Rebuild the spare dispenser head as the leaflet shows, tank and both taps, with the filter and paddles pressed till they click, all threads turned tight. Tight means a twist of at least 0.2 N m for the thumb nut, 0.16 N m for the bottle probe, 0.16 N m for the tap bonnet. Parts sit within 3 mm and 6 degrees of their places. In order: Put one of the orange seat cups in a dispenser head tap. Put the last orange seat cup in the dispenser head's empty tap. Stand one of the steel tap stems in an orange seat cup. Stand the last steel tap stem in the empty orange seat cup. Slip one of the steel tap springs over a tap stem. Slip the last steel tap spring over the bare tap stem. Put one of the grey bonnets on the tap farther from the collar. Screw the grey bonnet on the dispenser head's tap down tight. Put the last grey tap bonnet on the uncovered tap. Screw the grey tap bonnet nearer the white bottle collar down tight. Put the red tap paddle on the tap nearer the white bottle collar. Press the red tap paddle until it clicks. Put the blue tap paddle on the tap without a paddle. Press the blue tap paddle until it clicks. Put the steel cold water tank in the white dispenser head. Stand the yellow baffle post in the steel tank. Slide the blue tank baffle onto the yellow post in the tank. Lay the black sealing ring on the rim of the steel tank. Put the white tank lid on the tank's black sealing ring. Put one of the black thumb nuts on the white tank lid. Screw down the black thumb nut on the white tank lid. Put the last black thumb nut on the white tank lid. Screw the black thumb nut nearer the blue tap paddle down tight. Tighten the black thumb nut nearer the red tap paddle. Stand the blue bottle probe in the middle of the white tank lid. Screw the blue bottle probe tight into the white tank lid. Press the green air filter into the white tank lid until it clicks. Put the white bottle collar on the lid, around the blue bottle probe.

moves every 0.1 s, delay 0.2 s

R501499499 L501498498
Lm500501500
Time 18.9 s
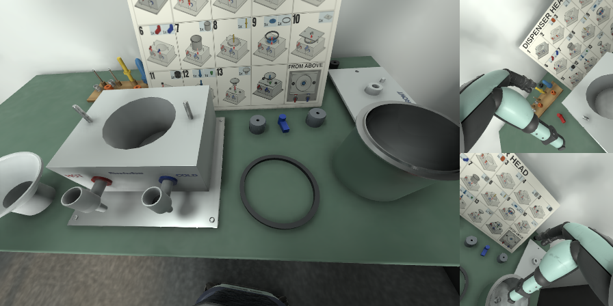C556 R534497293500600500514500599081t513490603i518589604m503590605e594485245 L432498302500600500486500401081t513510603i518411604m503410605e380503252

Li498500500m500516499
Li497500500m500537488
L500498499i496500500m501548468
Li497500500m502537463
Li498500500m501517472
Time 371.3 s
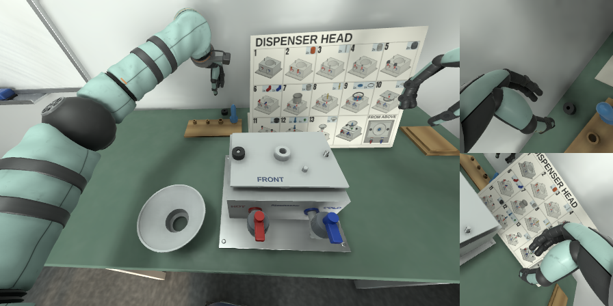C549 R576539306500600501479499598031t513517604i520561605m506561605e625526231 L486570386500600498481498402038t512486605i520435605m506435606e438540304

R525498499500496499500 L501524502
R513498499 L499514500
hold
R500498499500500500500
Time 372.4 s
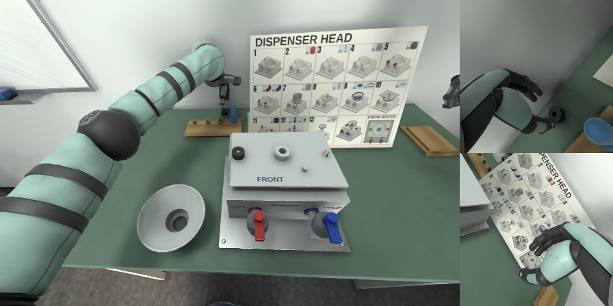C549 R589539306500600501472500596031t513517604i520561605m506561605e627525224 L488582389499600500485500401038t512486605i520435605m505436605e442545304

hold
hold
L499510497m500498501
L498521497499499499500
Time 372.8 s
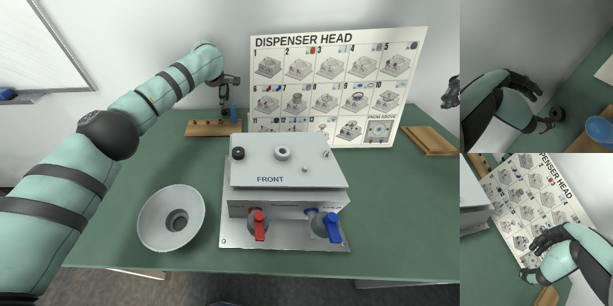C549 R588540306500600501472500596031t513517604i520561605m506561605e627525224 L488582389499600500485500401038t512486605i520435605m505436605e442545304

L498521498
L499515498m500501500
L499508497
hold
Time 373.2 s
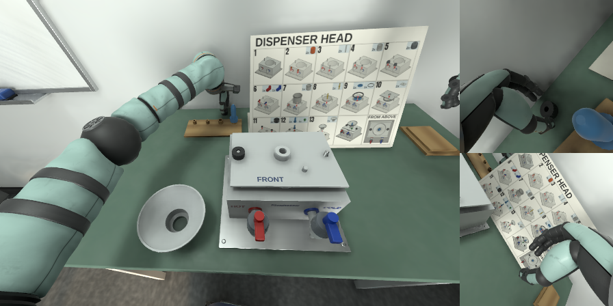C549 R588540306500600500472500596031t513517604i520561605m506561605e627525224 L488590388500600499486499401039t512486605i520435605m505434606e441550304

L499498498
Lt500497500i500503500m500503500
Lt500495500i500505500m500505500
Li500505500m500505500
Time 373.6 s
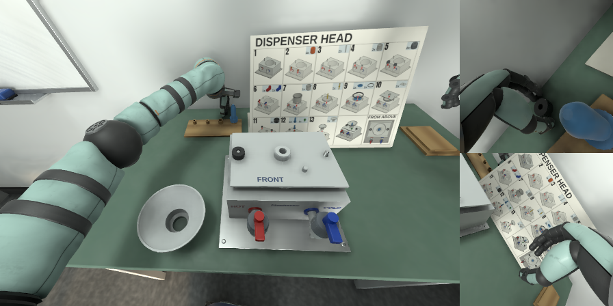C549 R588540306500600501472500596031t513517604i520561605m506561605e627525224 L488591388500600499486499401039t512486605i520435605m505435605e441550304

Lt500495500i500505500m500505500
Lt500496500i500505500m500505500
Lt500496500i500505500m500505500
Lt500495500i500505500m500505500
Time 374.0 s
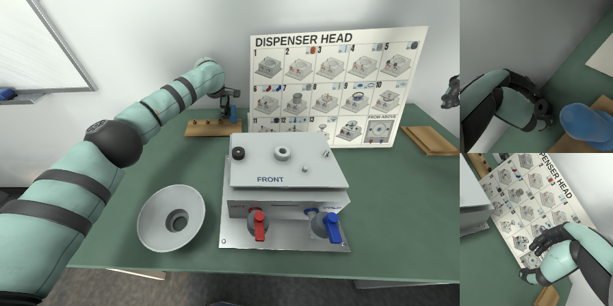C549 R588540306500600500472500596031t513517604i520561605m506561605e627525224 L488591388500600499486499401027t512481605i520441605m505441605e441550304

Lt500495500i500505500m500505500
Lt500500499i500503500m500501500
Lt501495498i499502499m500502498
Lt501490497i499503499m500504498
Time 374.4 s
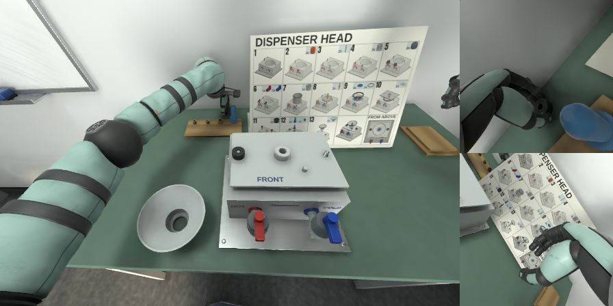C549 R588540306500600500472500596031t513517604i520561605m506561605e627525224 L488591388500600499486499401020t512478605i520445606m505445606e441550304

Lt501486496i499505498m500506497
Lt501487497m500505498
Li499506498m500506498
hold
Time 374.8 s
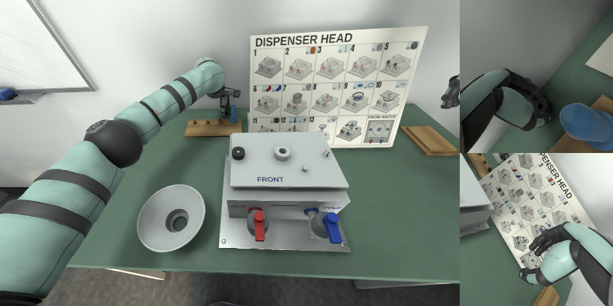C549 R588540306500600500472500596031t513517604i520561605m506561605e627525224 L488591388500600499486499401019t513477604i520445605m505445605e441550304

Lt501489497
hold
hold
L499487497
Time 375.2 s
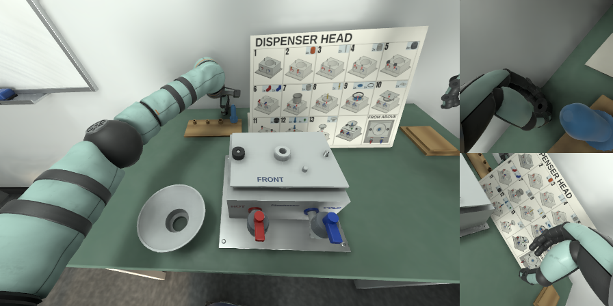C549 R588540306500600500472500596031t513517604i520561605m506561605e627525224 L488591388500600499486499401019t513477604i520446605m505446605e441550304

L499475494e498487501
L499464490e494482500
L500457485e493481500
L501452481
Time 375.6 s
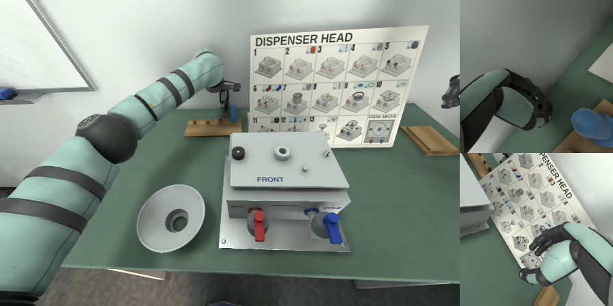C549 R588539306500600500472500596031t513517604i520561605m506561605e627525224 L488582386500600500486500401019t513477604i520446605m505446605e439545304

L503451478500499500500
L506452475
L508453472499499500500
L510455468499498500500
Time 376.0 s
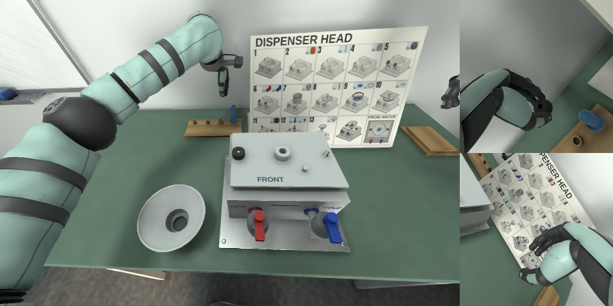C549 R588540306500600500472500596031t513517604i520561605m506561605e627525224 L490562378500600500487501401019t513477604i520446605m505446605e434536304

L512459466
L515463463499498500500
L518467460499498500500
L521471458
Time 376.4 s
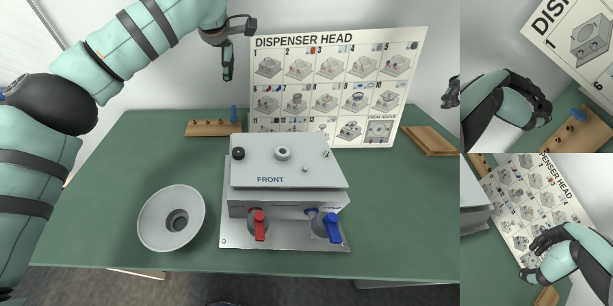C549 R588540306500600500472500596031t513517604i520561605m506561605e627525224 L496544363500600500489500401019t513477604i520446605m505446605e433526302

L522476456499499500500
L524482455499498500500
L526487454499498500500
L527492454499498500500
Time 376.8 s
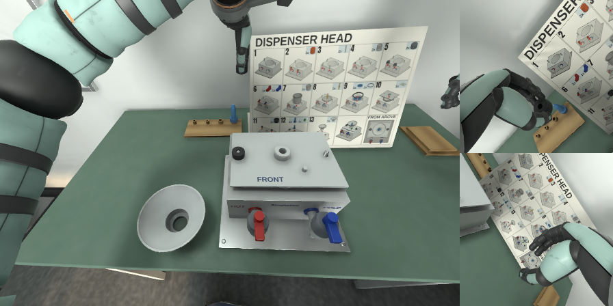C549 R588540306500600500472500596031t513517604i520561605m506561605e627526224 L506534345500600500492500400019t513477604i520446605m505446605e436516299

L528496454499498500500
L529501455499498500500t500489497m500505498
L529506456499498500500
L530510458499498500500
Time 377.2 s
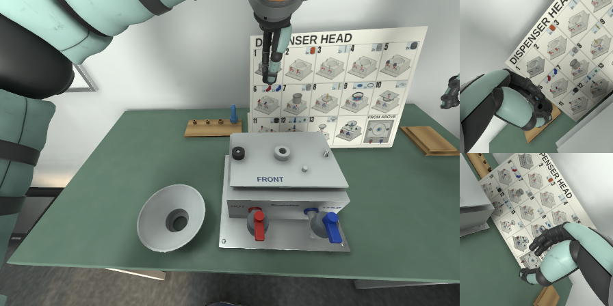C549 R588540306500600500472500596031t513517604i520561605m506561605e627526224 L519533325500600500495500400019t513477604i520446605m505446605e444507295

L530515461500498500500
L530521465500498499500
L530525469499497499500
L527530481499497500500
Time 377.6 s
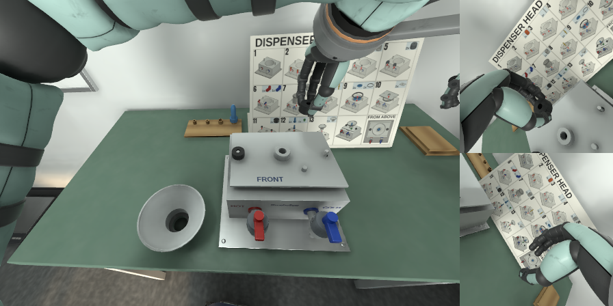C549 R588540306500600500472500596031t513517604i520561605m506561605e627526225 L533541308500600500498500400019t512477604i520446605m505445605e457502291

L522531493500498500500
L513526503500498499500e514522506
L504518509
L500508507
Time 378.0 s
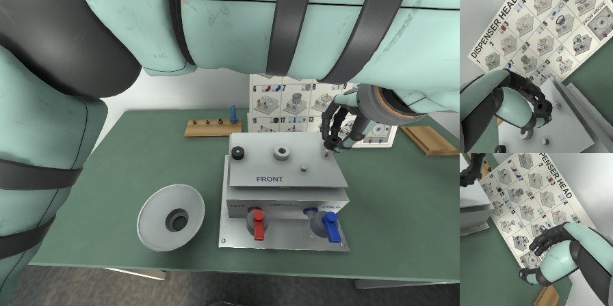C549 R588540306500600500472500596031t513517604i520561605m506561605e626526225 L542554304500600499503499400019t512477604i520446605m505445605e468508290

R498498499
hold
hold
hold
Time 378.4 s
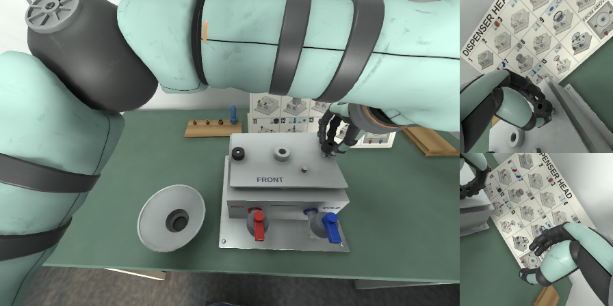C549 R588540306500600501472500596031t513517604i520561605m506561605e627526225 L543557306500600499503499400019t512477604i520446605m505445605e469511291

hold
hold
L499498500
hold
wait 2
